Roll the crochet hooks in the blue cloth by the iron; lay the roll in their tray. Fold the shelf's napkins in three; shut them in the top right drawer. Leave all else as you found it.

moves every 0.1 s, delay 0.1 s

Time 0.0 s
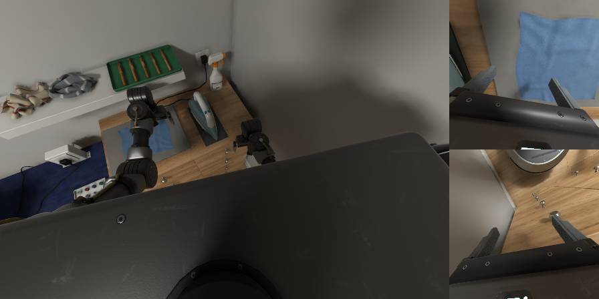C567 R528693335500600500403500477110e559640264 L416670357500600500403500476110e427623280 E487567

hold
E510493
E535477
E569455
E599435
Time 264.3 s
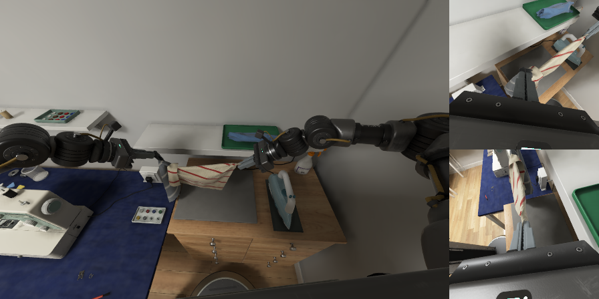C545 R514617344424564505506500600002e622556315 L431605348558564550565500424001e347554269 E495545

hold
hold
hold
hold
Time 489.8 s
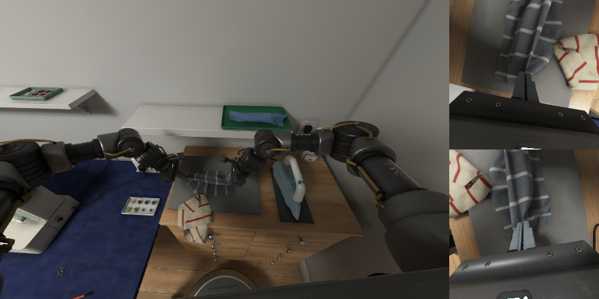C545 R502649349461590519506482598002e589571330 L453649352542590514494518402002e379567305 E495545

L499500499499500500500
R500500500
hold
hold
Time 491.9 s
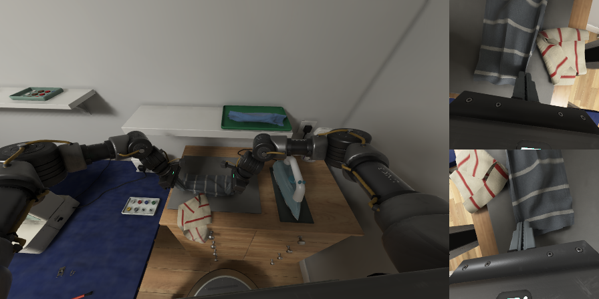C545 R502657339459591496506507600002e588576329 L452657342541591491494493400002e383570308 E495545

hold
hold
hold
R501500500501500500500 L500500500501500500500
R500501500506500500500 L500502500506500500500
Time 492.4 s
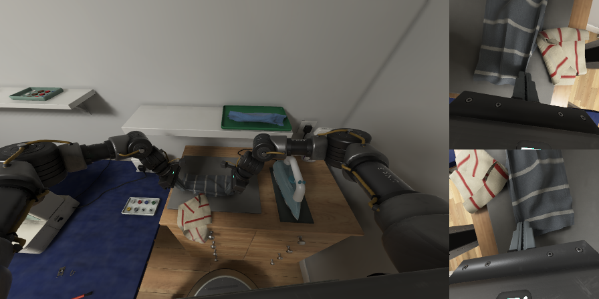C545 R502657339459591497506506600002e588577329 L452657342541591492494494400002e383570308 E495545

R500503500511500499500 L499503500511500500500e486500490
R500503499514500499500 L499503499514500499500
R500502499513500499500 L499502499513500499500
R500501499508500499500 L500502499509500499500
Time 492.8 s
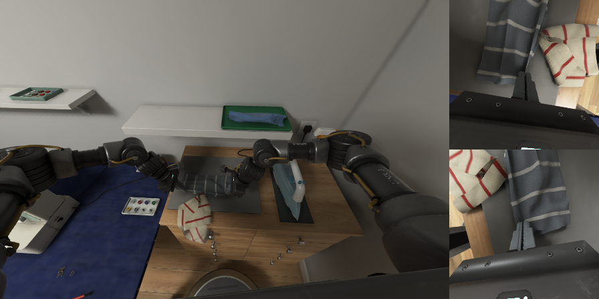C545 R502658339460591513506489599002e589578328 L452658342542591507494511401002e377572303 E495545

hold
R501501501501500500500
hold
hold
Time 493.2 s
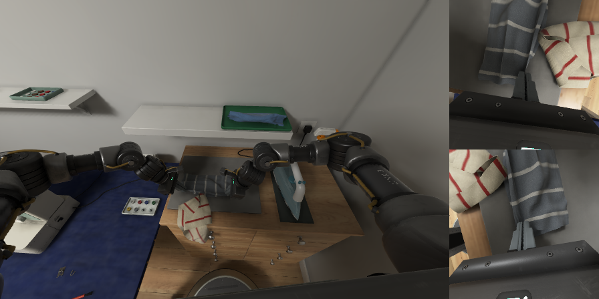C545 R502659339460590515506486599002e589579328 L452659342542590510494514401002e376572302 E495545

R500499499500500500517 L500500500500500501517
hold
L500500500500500500500
hold
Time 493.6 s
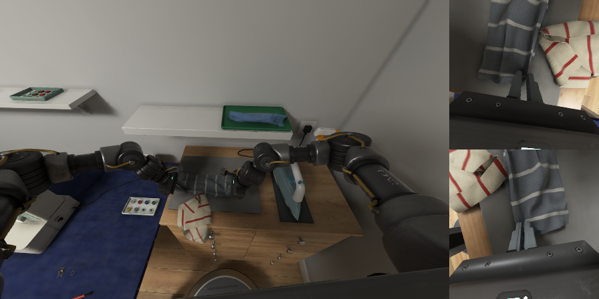C545 R502659339460590515506486599012e590579328 L452659342541590510494514401018e376572302 E495545

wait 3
L500500500
hold
hold
R504493500499500500500 L496493500499500499500
R508486500498500500500 L493486500498500498500
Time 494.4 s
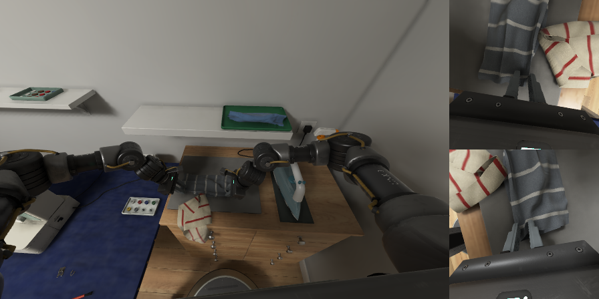C545 R503658339460591515506486599019e590578328 L451658342542590510494513401019e376572302 E495545

R508483499497503500500 L491482500497500498500
R505484497496506500503 L492482499496499498500
R500485496497511500500 L493484499497498498500
R496488492497514499500e490490506 L494487499498498498503
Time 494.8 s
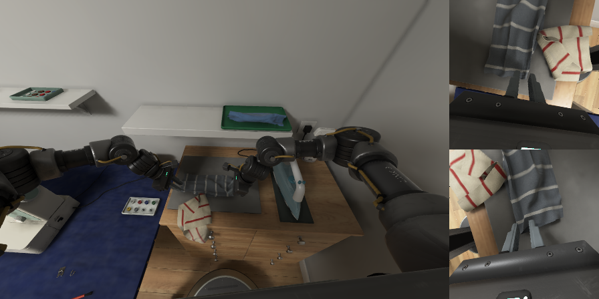C545 R505651338461591514515491598022e591574329 L448650342545589506496509401019e372567300 E495545

R493491488497515499500e484491507 L495490498498498498500
R491492486497515499500 L495491497498498499500
R490494485498515499500 L497492496498498499500
R490496484498516500503 L498493497498498499500
